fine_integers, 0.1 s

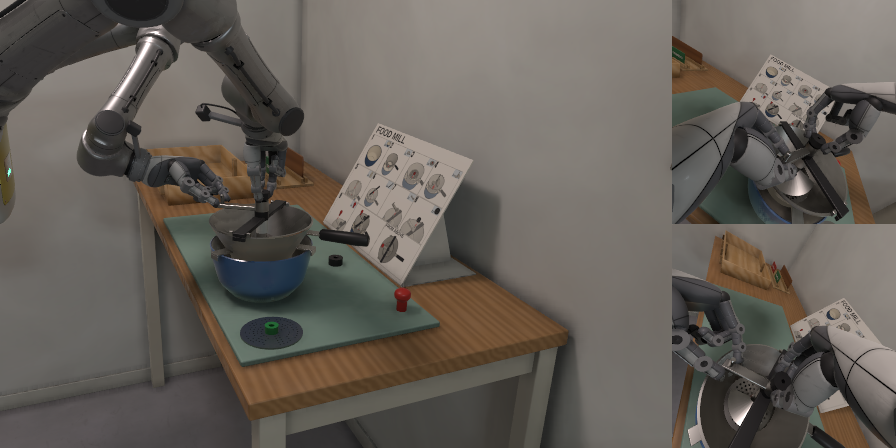R 562 -167 216, -1 1 -100, 58 81 0, 24, tips 15 31 134, 26 70 135, 6 71 135, -11 47 60. L 490 -125 198, 55 -67 -50, -78 -63 0, 7, tips 16 -34 134, 17 -66 135, 7 -47 80, -11 -43 71. Base. Camera 220 -1248 560, 40 85 -34, 91 -41 4
56227,-16663,21626,-9592,-29814,-43,2354,1533,3076,13381,2601,7007,13532,634,7093,13488,-1080,4668,6033,48953,-12500,19798,21632,-10401,12561,689,1574,-3362,13446,1670,-6623,13489,691,-4717,8035,-1070,-4336,7148,0,0,0

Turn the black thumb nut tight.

56222,-16666,21670,-9518,-29888,-35,953,1531,3418,13289,2635,6809,13488,635,6993,13437,-1078,4606,6044,48934,-12463,19800,21631,-10401,12559,665,1573,-3351,13434,1657,-6575,13513,684,-4707,8033,-1069,-4336,7158,1,1,-1
